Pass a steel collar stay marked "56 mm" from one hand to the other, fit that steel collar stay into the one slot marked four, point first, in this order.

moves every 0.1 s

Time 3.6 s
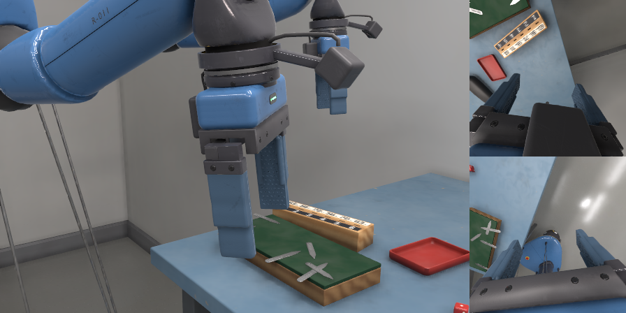C514 R505544359511599502465506407094e435510399 L544537485506600495494505600094e466498507

R500500500500500500460 L500500500500500500460
R501501503500497500460 L499500499499498500460
R503502509501493500460 L499500498497494500460
R505505518502486500460 L498502496494488500500
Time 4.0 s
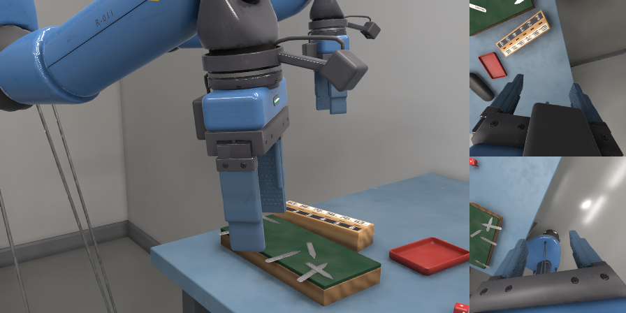C514 R506545362510599504472507404065e435510399 L544537484506599492487509599076e465499507

R508508528502478500467 L497503493492481500460
R511510537503471499500 L496503491489475501460
R514512543505466498500 L495504489486471503466
R515513546505464497500 L495504488484469505500
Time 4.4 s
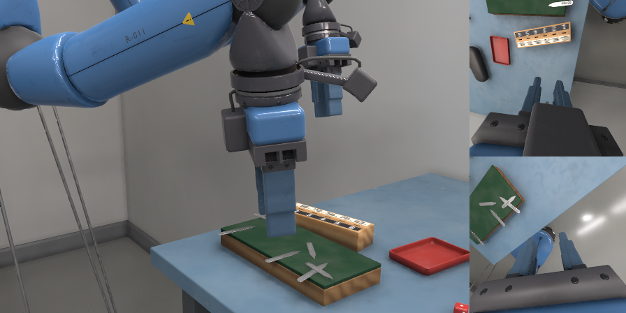C514 R512550379508599514519512402039e436510402 L542539480509597477450524583020e462501509

R515513546505463496500 L494505488484469506500
R515513547506463495500 L495504488484470507500
R515513547507464494500 L495504488484470509500
R515513546507464492500 L494504488483470510500
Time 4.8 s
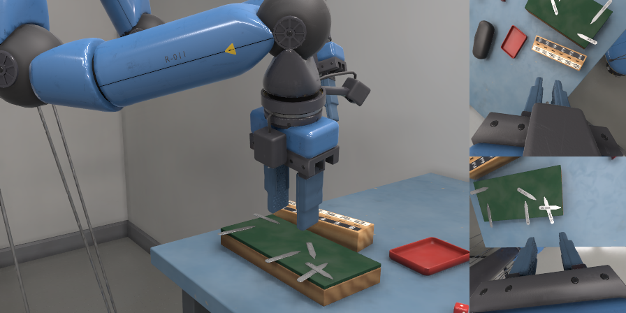C514 R518556400504597526569516429039e439510405 L540541475513590459415532543020e456504512

R515513546507464491500 L494503488483471511500
R514513546507465490500 L495503488483473513500
R514515544507467490500 L495503489483474515500
R513516539506471490500 L495503490483476515500
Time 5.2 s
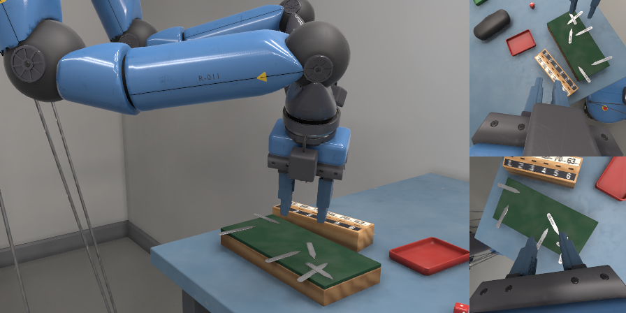C514 R525563420501593537597508475039e444509407 L538542469516580442402517497020e450507514

R511516532506476491500 L496502491485479513500
R509513523505482493500 L496502493489484511500
R505509514503489495500 L498501495493490507500
R502505507501495497500 L498501497496495504500
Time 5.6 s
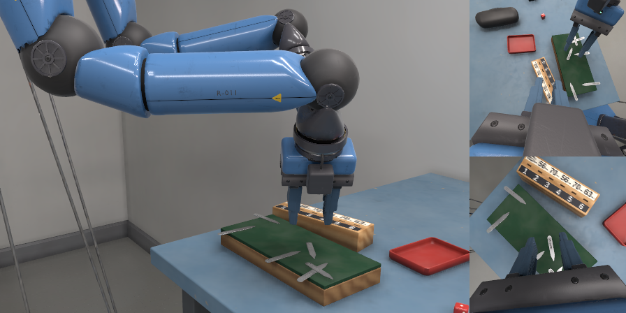C514 R528568429500591542600500500039e448507409 L537543467518573434403501474020e447508515

hold
hold
R500500500500500500476
R501503500
R501508500
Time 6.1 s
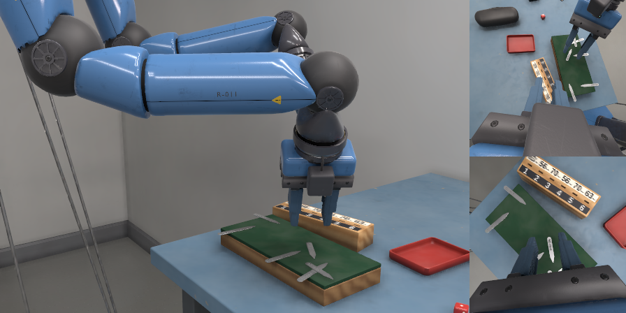C514 R528569430500591542600500500030e448507409 L536543467518573434404500474020e447508515

R500514499
R499517499
R500514500
R500510500 L500499500
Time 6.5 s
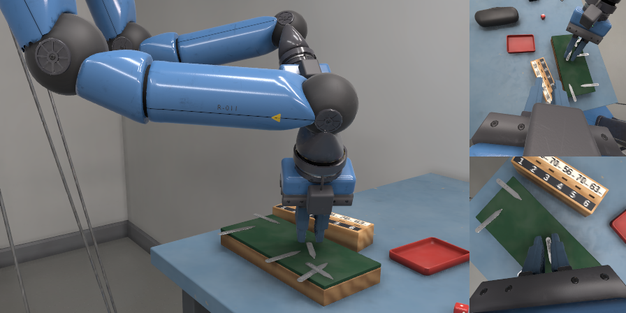C514 R528576429500591542600500500015e449507409 L536543467518573434403500474020e447508515

R500507500
R500504500
hold
hold
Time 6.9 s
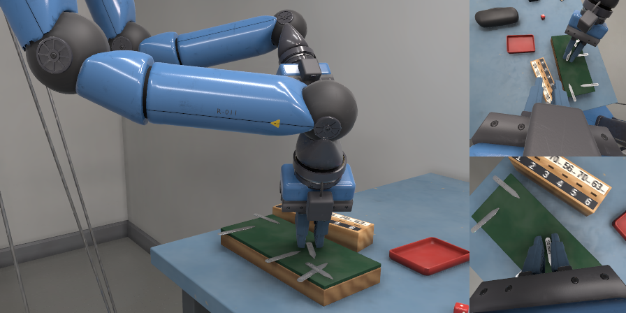C514 R528577429500591542600500500016e450507409 L536543467518573434403500474020e447508515

R500502500500500500484
hold
hold
hold
hold
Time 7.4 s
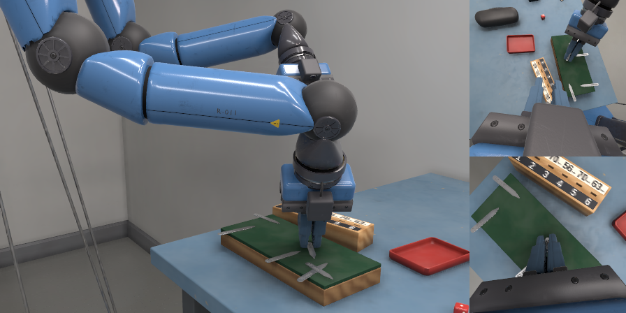C514 R528577429500591542600500500008e450507409 L536543467518573434403500474020e447508515

hold
hold
hold
R499502502500501500500
R499501505500503500500
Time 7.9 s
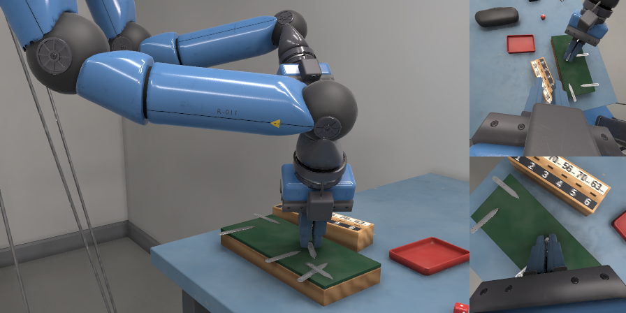C514 R528577430501591542600499500008e450507409 L536543467518573434403500474020e447508515

R499501510500505501500
R499501513500506501500
R497501515500508500500
R496501515500511500500
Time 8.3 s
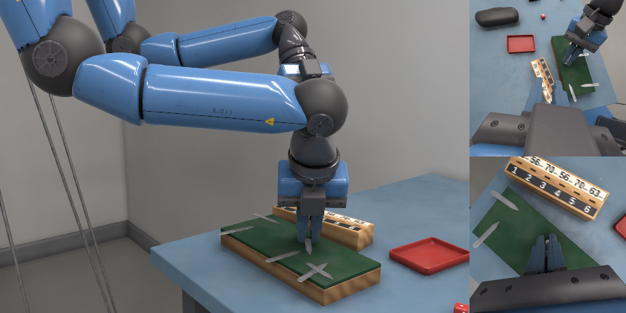C514 R527577435504591542600500490008e447508410 L536543467518573434403500474020e447508515

R493501511500515500500
R490501506500518500500
R488501500500521500500
R486501496500522500500
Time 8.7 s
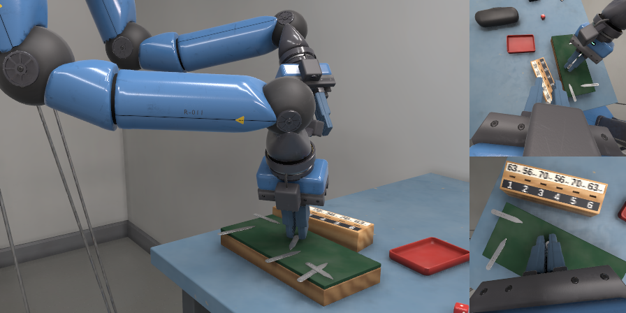C514 R524577438515591539593500464008e436511411 L536543467518573434403500474020e447508515

R485501493500522500500
R485501492500522500500
R485501491500522500500
R485501490500520500500
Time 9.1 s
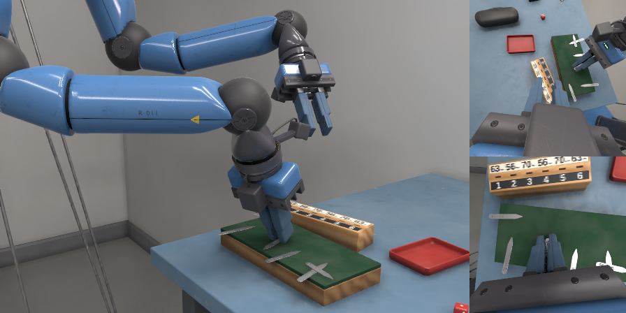C514 R518577435526591533578500438008e422513411 L536543467518573434403500474020e447508515

R487501490500517500500
R489501492500515500500
R492501495500511500500
R495501496500506500500
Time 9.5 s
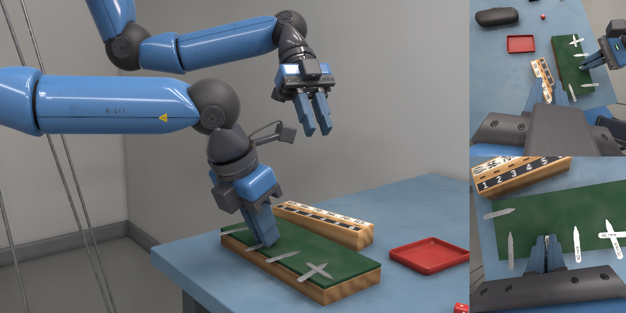C514 R512577431534591525559500419008e413513410 L536543467518573434403500474020e447508515

R498501498500503500500
hold
hold
R500501500500499500510
R500501500500499500508
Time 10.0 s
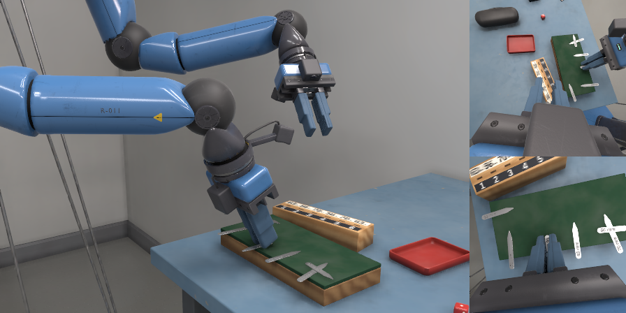C514 R511577430535590524557500418008e412513410 L536543467518573434403500474020e447508515

hold
hold
R500500499
R498500498
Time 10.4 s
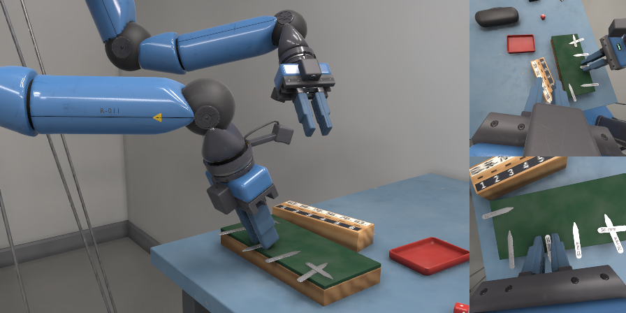C514 R511577430535590524557500418016e412513410 L536543467518573434403500474020e447508515

R495499496500501500500
R492498494
R490498493
R491501494
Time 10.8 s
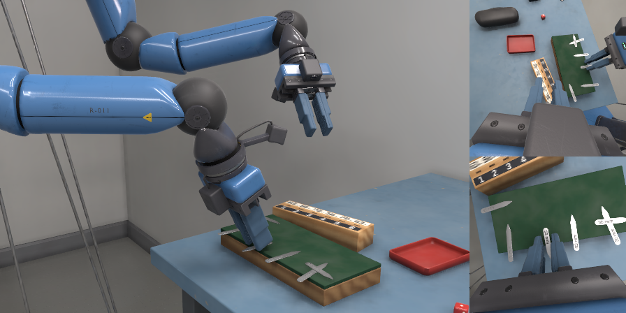C514 R508577428535590524556500417016e408512410 L536543466518573434403500474020e447508515

R493503496
R496505497
R499505499
R500503500
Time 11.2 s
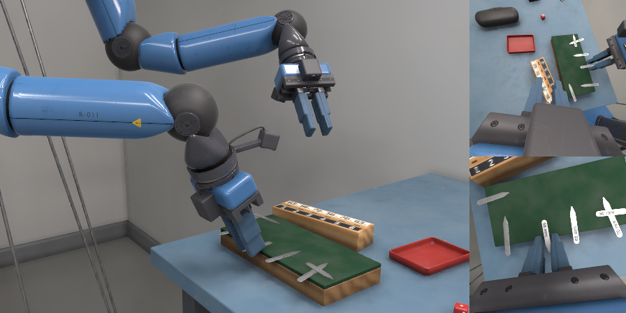C514 R506579426535590524556500417016e407512410 L536543467518573434403500474020e447508515

hold
R500500500
R500500500500500500484
hold
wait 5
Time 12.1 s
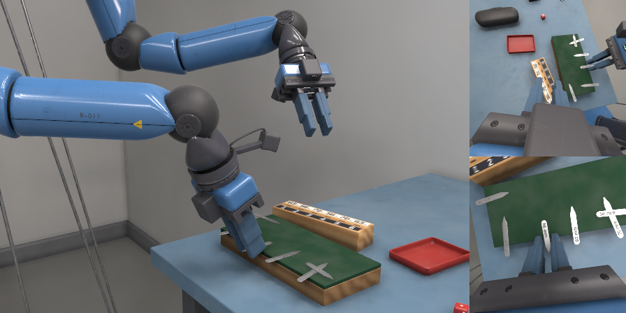C514 R506579426535590524557500417010e407512410 L536543467518573434403500474020e447508515

hold
hold
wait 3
R500497500 L498500497497497502500
R500493500 L496501493494493505500
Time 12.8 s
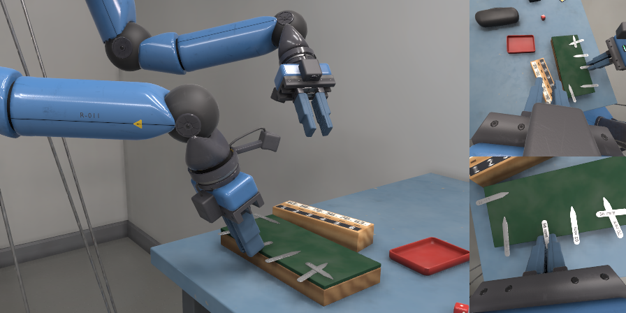C514 R506579426535590524557500417008e407512410 L536543466518572433404498472020e446508515

R500487501501498499500 L492502489491489510500
R502482501502495498500 L489502484487485515500
R505477502505490496500 L485503479483482519500
R508474504508486493500 L484503477481480522500
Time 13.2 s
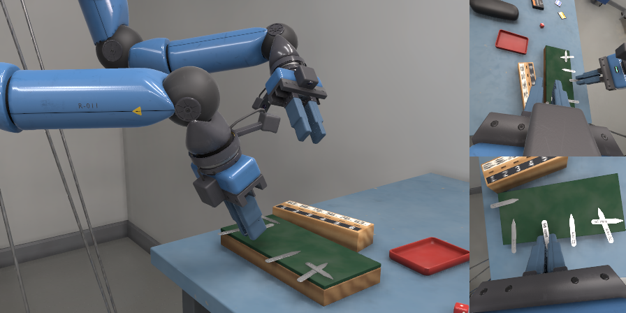C514 R507571427536588531563501423008e407512411 L532544459520562424416471455020e441510515

R511475505510481489500 L484503477480480525500
R514477505511478486500 L484503476480482525500
R515480505512478483500 L485504477482485523500
R514484505512480482500 L487505478484488520500
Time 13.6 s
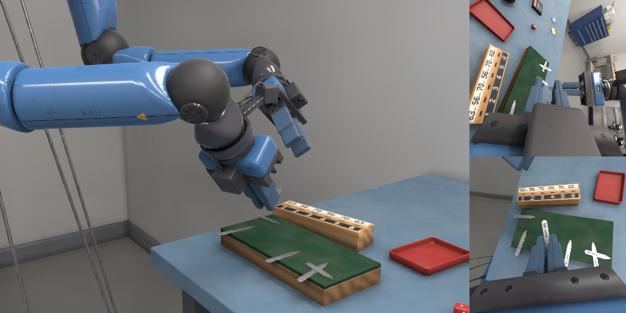C514 R512561429539576552582498442008e412513412 L525546450522548415444435449020e434511515

R512486504510483482500 L489506479488492515500
R510488503509486484500 L491508480493496509500
R507492502506490488500 L494507483497498504500
R504495502504494492500 L495506486
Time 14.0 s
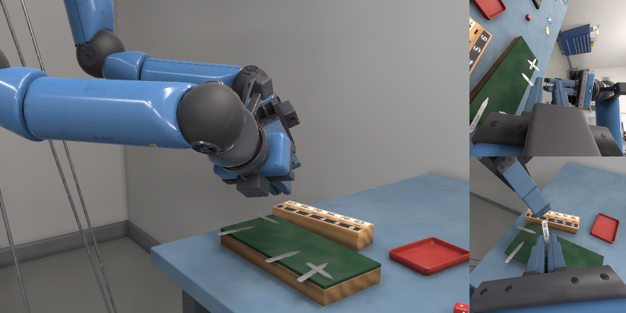C514 R518556430540555573591481464008e418513410 L521549440522539411465418456020e432512514

L497504490
R500499500 L498503495
L499501498
hold
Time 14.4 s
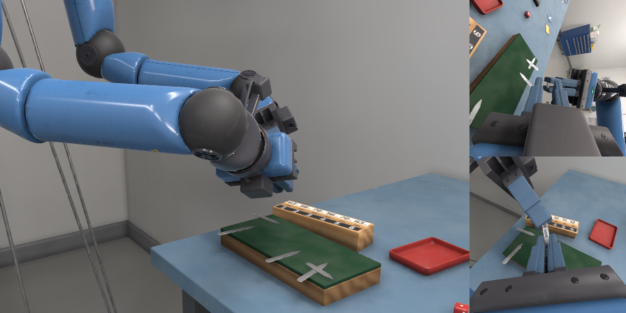C514 R518555431540552575591479465008e419513410 L520551437522539411465418456020e432512514

hold
hold
L499501497499500500500
L498502495499500500480
hold
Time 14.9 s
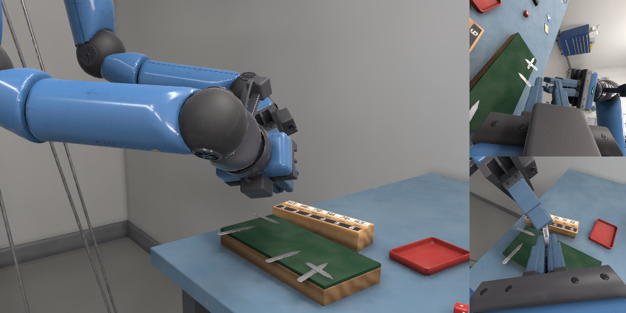C514 R518555431540552575591479465008e419513410 L519551435522538410465417456020e432512514

L500501499
hold
hold
hold
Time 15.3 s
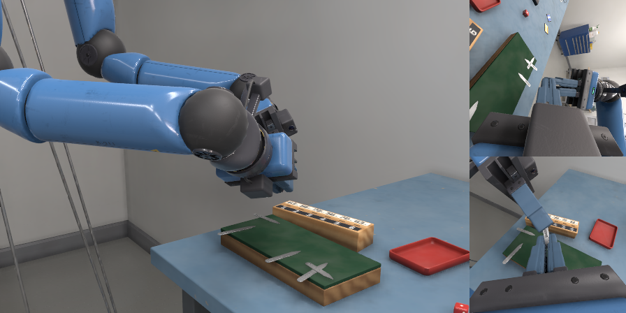C514 R518555431540552575591479465008e419513410 L519552435522538410465417456000e433511513

hold
hold
R500499500500500499512
hold
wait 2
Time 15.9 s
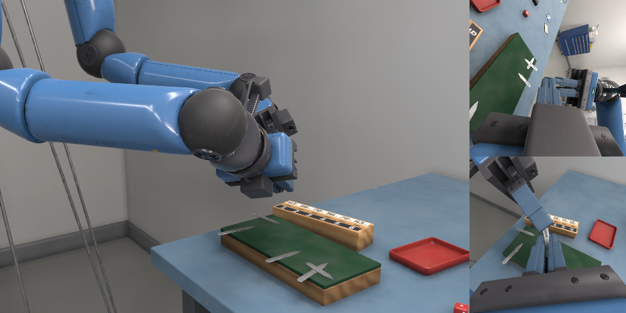C514 R518555431541552575591479465016e419513410 L519552435522538410464417456000e433511513

R500500500
hold
R499499499
R498497497 L501501501
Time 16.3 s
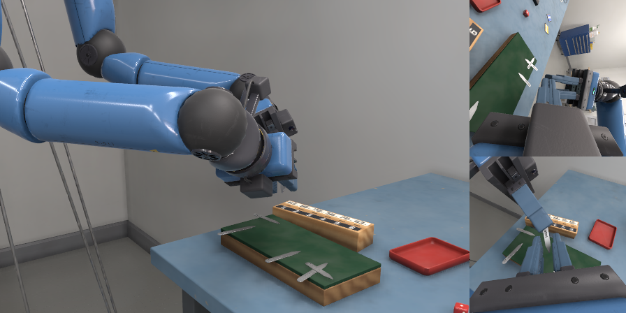C514 R518555430541552575591479465020e418513410 L519552435522538410465417456000e433511513

R496494494499500501500 L504503504504501498500
R494491490498500501500 L508505508509501496500
R492490485494501501500 L514507512516502493500
R492491480487502502500 L519509517523504489500
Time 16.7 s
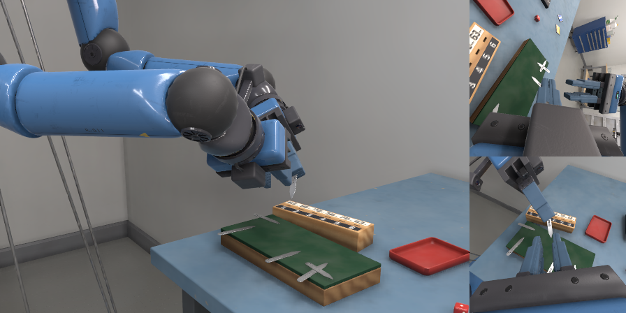C514 R515551425541558570591478466020e416513411 L524555439524552418456430443000e435511513

R492494476481503504500 L522508520528506487500
R493497473475504505500 L523508522531507487500
R493500473473505505500 L524508522532508488500
R494500475475504504500 L522509522531508489500
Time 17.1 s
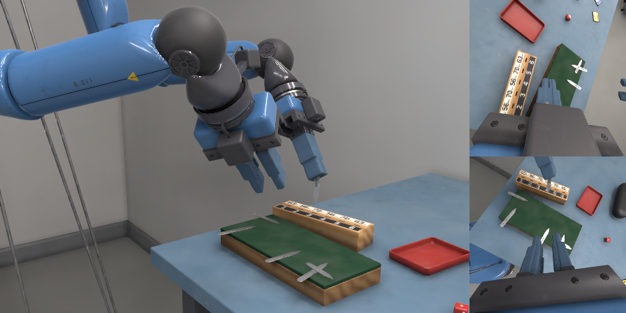C514 R512550413540582541591472469020e413513412 L535558449529579446439472426000e442509510

R496499481480503503500 L517511518527508492500
R497499487486503502500 L513512513522507495500
R498500493492502501500 L508511508515505496500
R499500497 L503509504508502498500
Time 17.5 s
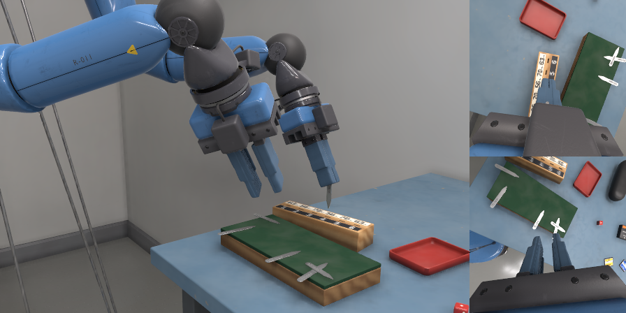C514 R511550408539589525591469471020e412513412 L540563454531589466431497428000e448507506

L500506502504501499500
hold
L499500500
hold
hold
